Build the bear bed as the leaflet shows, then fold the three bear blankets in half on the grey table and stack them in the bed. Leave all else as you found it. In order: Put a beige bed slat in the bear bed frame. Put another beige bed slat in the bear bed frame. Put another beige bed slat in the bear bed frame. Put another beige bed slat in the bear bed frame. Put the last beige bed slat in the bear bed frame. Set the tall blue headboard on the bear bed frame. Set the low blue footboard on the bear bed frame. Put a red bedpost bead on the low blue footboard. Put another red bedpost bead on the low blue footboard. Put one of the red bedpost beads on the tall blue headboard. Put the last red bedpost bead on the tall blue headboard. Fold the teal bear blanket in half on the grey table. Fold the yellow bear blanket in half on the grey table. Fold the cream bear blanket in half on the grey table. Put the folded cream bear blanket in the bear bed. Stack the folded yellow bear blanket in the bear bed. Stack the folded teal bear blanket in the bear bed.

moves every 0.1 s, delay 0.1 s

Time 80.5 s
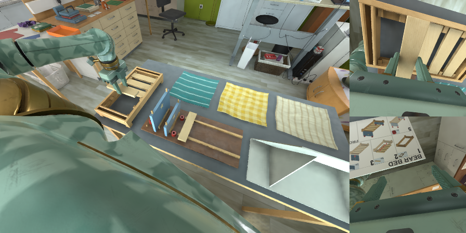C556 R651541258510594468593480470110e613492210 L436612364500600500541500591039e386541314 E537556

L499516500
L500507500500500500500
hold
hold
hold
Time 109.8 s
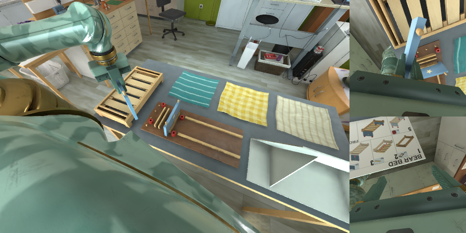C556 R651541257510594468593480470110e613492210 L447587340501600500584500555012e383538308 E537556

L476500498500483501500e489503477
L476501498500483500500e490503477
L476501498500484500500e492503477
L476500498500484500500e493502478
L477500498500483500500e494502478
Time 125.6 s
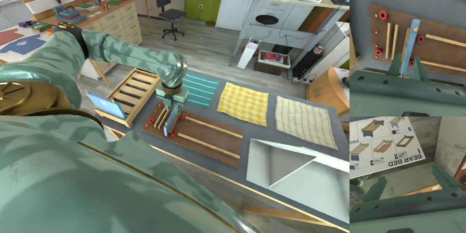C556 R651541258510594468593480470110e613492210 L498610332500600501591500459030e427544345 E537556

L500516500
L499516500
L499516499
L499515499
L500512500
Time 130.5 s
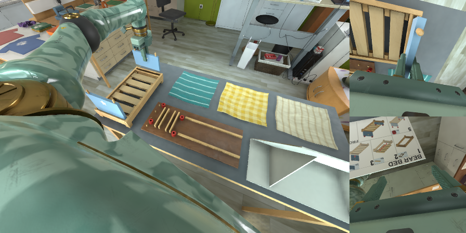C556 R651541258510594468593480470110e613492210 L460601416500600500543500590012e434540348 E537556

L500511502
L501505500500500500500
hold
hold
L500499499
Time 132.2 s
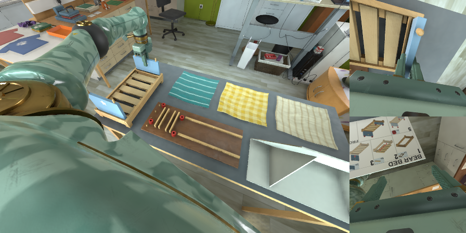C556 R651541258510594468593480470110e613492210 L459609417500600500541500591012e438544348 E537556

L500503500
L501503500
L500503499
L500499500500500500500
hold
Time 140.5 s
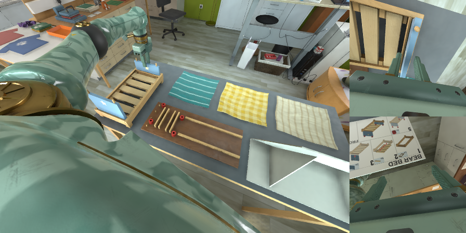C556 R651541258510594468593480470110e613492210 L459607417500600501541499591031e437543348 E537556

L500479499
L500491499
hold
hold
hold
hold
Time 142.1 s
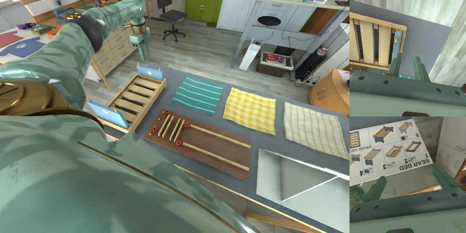C556 R651541258510594468593480470110e613492211 L459597417500600501541499591031e435540349 E537556

hold
hold
hold
hold
hold
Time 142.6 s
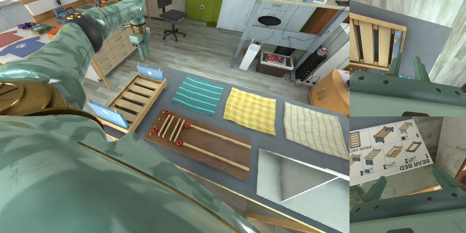C556 R651541258510594468593480470110e613492211 L459598417500600500541500591031e435540348 E537556

L500500500500500500503
L501499498500502500500
L502498496500505500500
L503498492500509500500
L504499489500512500500
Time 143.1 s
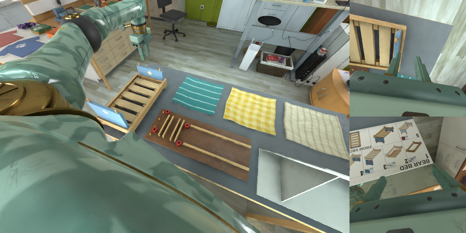C556 R651541258510594468593480470110e613492210 L460598416500600500545500589034e434540348 E537556

L506498487500516500500
L508497486500518500500
L509497485500519500500
L509497484499519500500
L508498484499519500500
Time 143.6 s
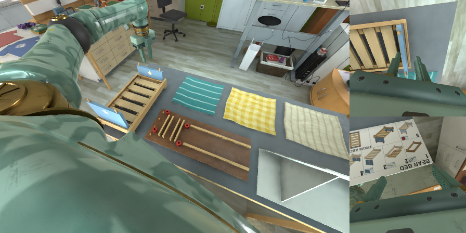C556 R651541258510594468593480470110e613492210 L464597409500600501571500570034e427540346 E537556

L508498485500519499500
L508498485500519500500
L509497484500519500500
L509497485499518500500
L508497485499518500500
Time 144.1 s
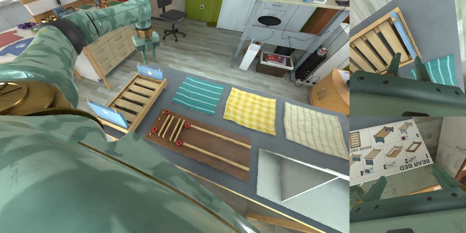C556 R651541258510594468593480470110e613492210 L469595400500600501591500541034e422540344 E537556

L508498485500519500500
L508498484500519500500
L508498484499519500500
L508498485499519500500
L508499485500519500500
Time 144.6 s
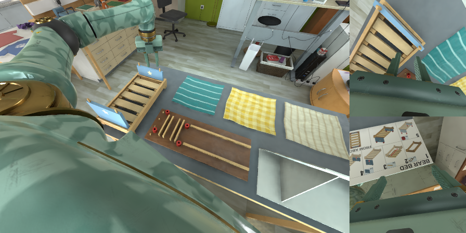C556 R651541258510594468593480470110e613492210 L473594392500600500600500506034e420540343 E537556

L507500485500518499500
L507501485500518499500
L507501485499519500500
L506501485499519501500
L506501485500519500500
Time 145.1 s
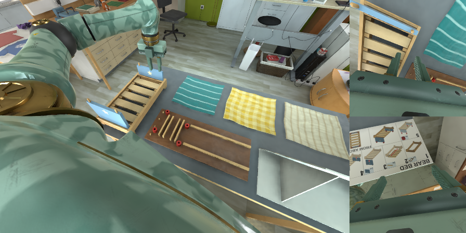C556 R651541258510594468593480470110e613492210 L477595384500600500596500471034e418541342 E537556

L506502485500518500500
L506503485500519500500
L506504485500519500500
L506504485500519500500
L506504485500518500500
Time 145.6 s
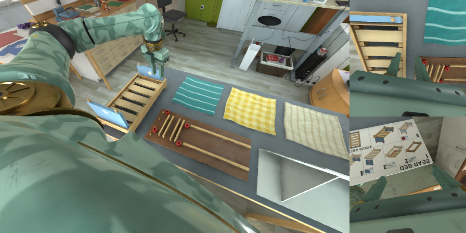C556 R651541258510594468593480470110e613492210 L480597376500600500579500439034e416542341 E537556

L505504485499518500500
L505505485499519500500
L505505485500519500500
L505506485500519500500
L504506485500519500500
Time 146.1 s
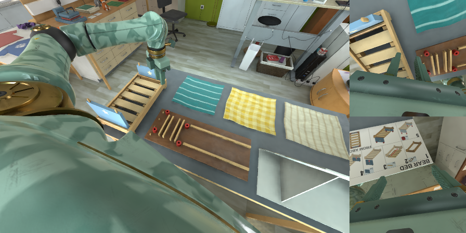C556 R651541258510594468593480470110e613492210 L483599368500600500553500416034e416543340 E537556

L504505485500519499500
L505505485500519499500
L505505485500519500500
L505506485500518501500
L505506485499518500500e502500501
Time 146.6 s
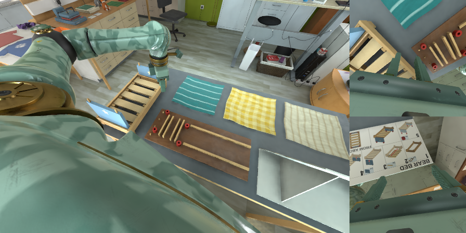C556 R651541258510594468593480470110e613492210 L486602360500600500520500402034e416545340 E537556

L505505485499519500500
L505505485500519500500
L504507485500519500500
L505509485500519500500
L505512486500518500500
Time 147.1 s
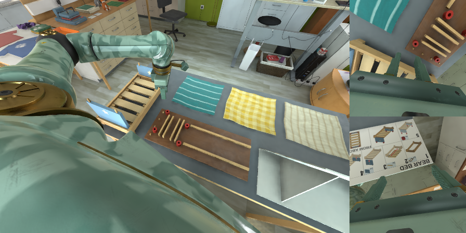C556 R651541258510594468593480470110e613492210 L489606352500600500485500401034e417547340 E537556

L504520486500518500500
L503527487500516500500
L502531492500510500500
L501531497
L500524499
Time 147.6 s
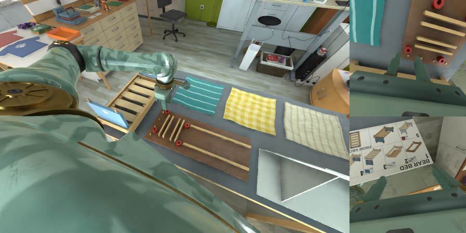C556 R651541258510594468593480470110e613492210 L491619346500600500460500409034e419553340 E537556

L499515500
L499506500
hold
hold
L500502500
L500506500
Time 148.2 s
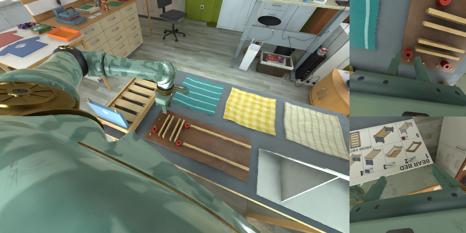C556 R651541258510594468593480470110e613492210 L491625346500600500460500408034e419556340 E537556

L500512499
L500515499
L500513498
L500508499
hold
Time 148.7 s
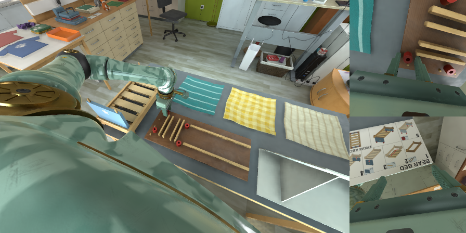C556 R651541258510594468593480470110e613492210 L491631346500600500460500408034e420559339 E537556

L500501500
hold
hold
L500499499500501500467
hold
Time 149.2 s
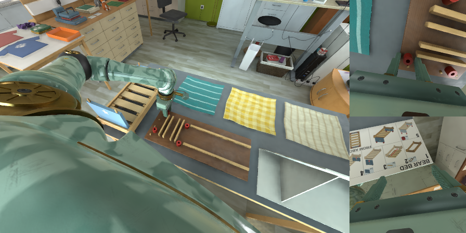C556 R651541258510594468593480470110e613492210 L491632346500600500459500409021e420559339 E537556

hold
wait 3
L499495500
L499488500
L500478500
L500469500500499500500
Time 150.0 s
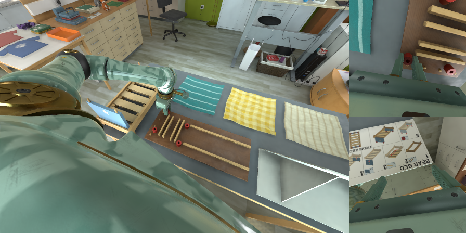C556 R651541258510594468593480470110e613492210 L491630346500600500459500409020e420558339 E537556

L498462503
L495458508
L489462517
L484468526
L480476532500500499500
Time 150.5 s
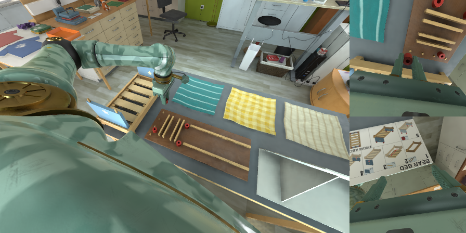C556 R651541258510594468593480470110e613492210 L488610350500600500460500408020e416549340 E537556

L479481535500500499500
L478484537
L477484538
L477484537
L477485537
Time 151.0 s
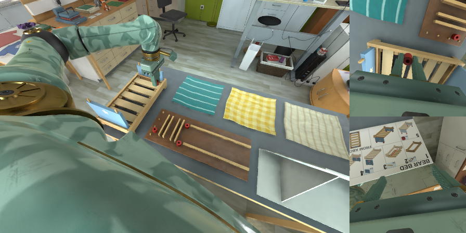C556 R651541258510594468593480470110e613492210 L477600369501600500460500408020e411544338 E537556

L476488537
L476490538
L476494537
L475497537
L474499538
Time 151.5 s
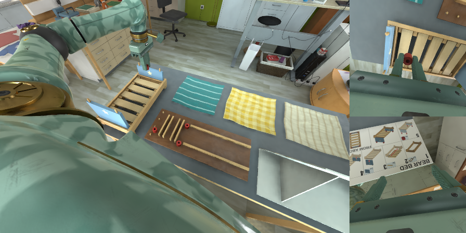C556 R651541258510594468593480470110e613492210 L464594390500600499460500408020e412543338 E537556

L474501537501500500500
L477502534
L480502529
L486501521
L492500512
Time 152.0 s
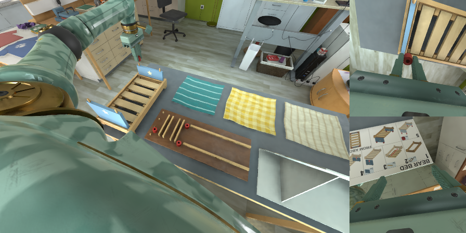C556 R651541258510594468593480470110e613492210 L450594409501600499460500408020e422544343 E537556

L496500505
hold
L500500500
hold
hold
L500501500
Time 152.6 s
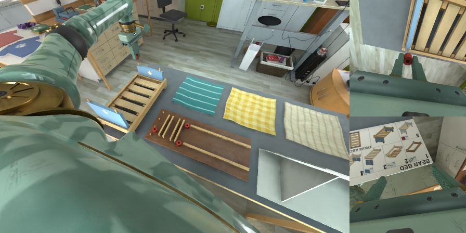C556 R651541258510594468593480470110e613492210 L449594412500600500460500408020e423544344 E537556

L500502500
L501503499
L501505499
L500505499
L500505499
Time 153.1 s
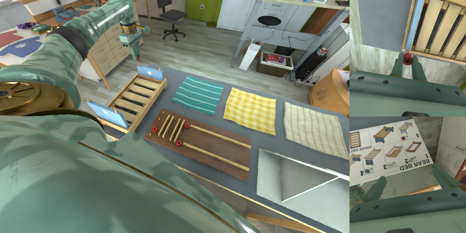C556 R651541258510594468593480470110e613492210 L449596412500600500460500408020e423545344 E537556

L500505500
L501504500
L501502500
L500501499
L499502499
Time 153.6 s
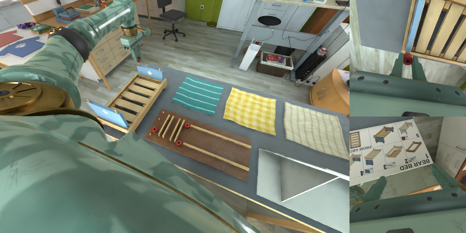C556 R651541258510594468593480470110e613492210 L450599412500600500460500408020e424546344 E537556

L499503500
L500504500
L500504500
L500504499
L499504499
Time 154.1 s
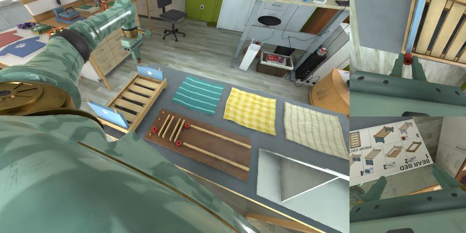C556 R651541258510594468593480470110e613492210 L450601412500600500460500408020e424546344 E537556

L499504500
L500504500
L500505500
L500506500
L500500500
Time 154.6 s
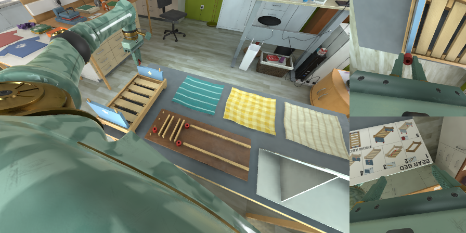C556 R651541258510594468593480470110e613492211 L450602412500600500460500408020e424547344 E537556

hold
hold
hold
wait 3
L500500499
L500503499
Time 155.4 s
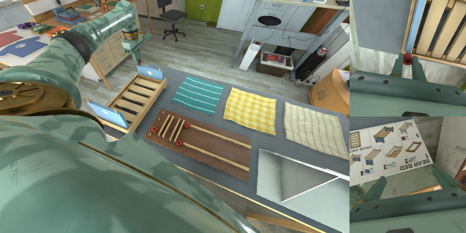C556 R651541258510594468593480470110e613492210 L450603412500600500460500408020e424547343 E537556

L500506499
L500509500
L500510500
L500509500
L500508500
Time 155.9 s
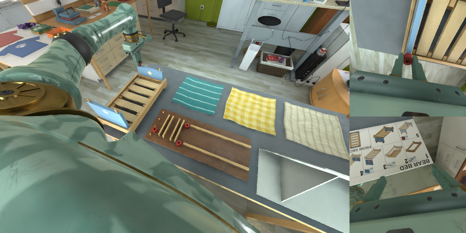C556 R651541258510594468593480470110e613492211 L450605412500600500460500408020e424548344 E537556

L500509500
L500511500
L500513500
hold
L500513500
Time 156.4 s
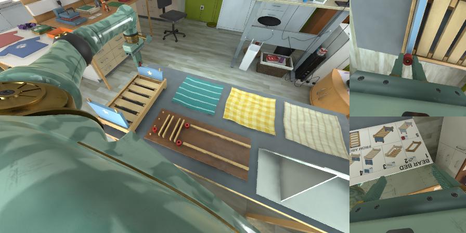C556 R651541258510594468593480470110e613492211 L450606412501600501460501408021e424549344 E537556

L500513500
L500513500
L499513500
L499513500
L499513500
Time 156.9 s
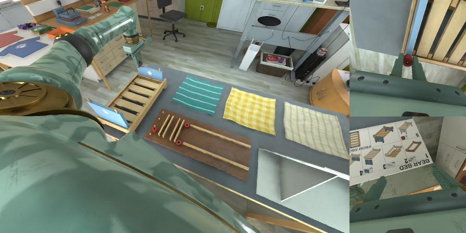C556 R651541258510594468593480470110e613492211 L450607412501600501460501408020e424549344 E537556

L500513500
L500514500
hold
L499513500
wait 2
L499511500
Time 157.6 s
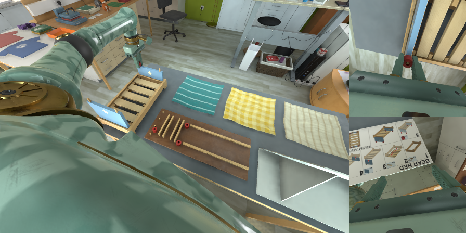C556 R651541258510594469593480470110e613492211 L450608412501600501460501408019e424549344 E537556

L499509500
L500507500
L500505500
L499504500
hold
L499503500
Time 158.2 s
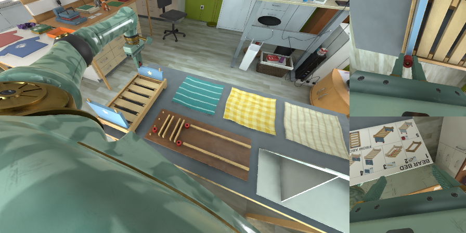C556 R651541258510594468593480470110e613492211 L450607412500600500460500408019e424549344 E537556

hold
hold
hold
hold
L499501500
L499500500
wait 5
L499498500
L499497500
hold
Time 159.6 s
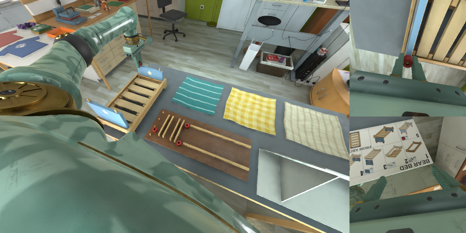C556 R651541258510594468593480470110e613492210 L450607412500600500460500408019e424549343 E537556

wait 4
L500500499
L500501499
hold
hold
L500501500500500500515
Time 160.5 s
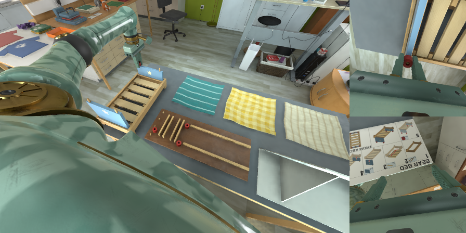C556 R651541258510594468593480470110e613492210 L450607412500600500460500408019e424549343 E537556

hold
hold
L500500499
L500499499
L500495499
L500489499
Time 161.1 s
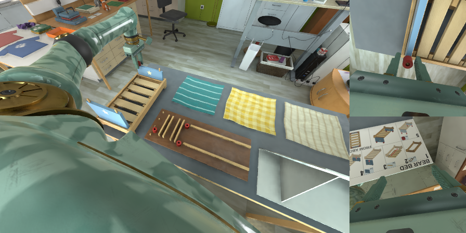C556 R651541258510594468593480470110e613492210 L450607412500600500460500408034e424549343 E537556

L500479499
L502471498499500500500
L509471489
L517477479
L523488471500500501500
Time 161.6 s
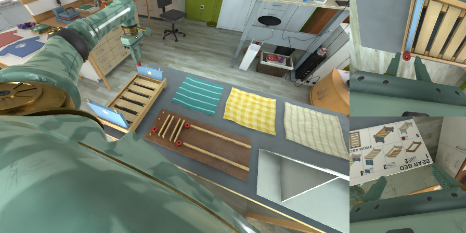C556 R651541258510594468593480470110e613492210 L452596410501600500460500408034e422545343 E537556

L526497467
L528502465
L529503465
L529503464
L528503464
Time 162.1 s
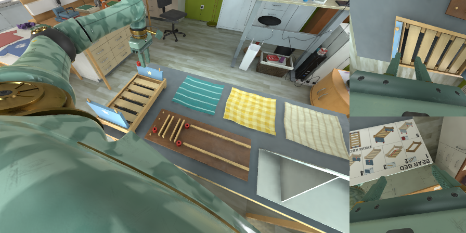C556 R651541258510594468593480470110e613492210 L465594393500600501460500408034e415544340 E537556

L528504465
L529505465
L528506464
L527507464499500500500
L526508464
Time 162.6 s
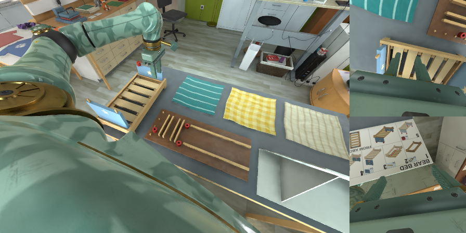C556 R651541258510594468593480470110e613492210 L480596374500600501460500408034e416545340 E537556

L526508465
L526509465
L525510464
L525511464
L524511464
